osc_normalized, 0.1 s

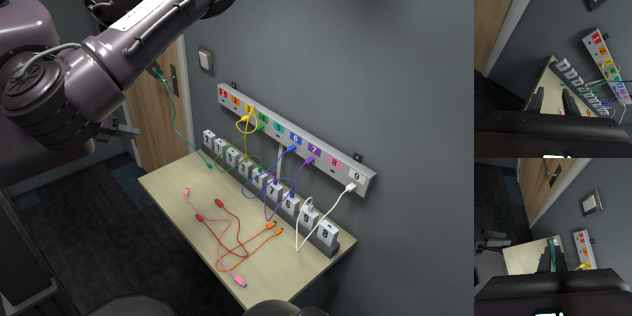R 402 159 376, 50 32 -80, 86 -17 47, 8. L 317 230 159, 84 -21 -50, 22 -72 66, 36. Base. Camera 17 -689 796, 48 60 -63, 78 -63 0

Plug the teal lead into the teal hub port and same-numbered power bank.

[0.001, -0.002, 0.058, 0.000, 0.000, 0.000, 1.00, 0.000, 0.000, 0.000, 0.000, 0.000, 0.000, 0.34, 0.000, 0.000, 0.000]
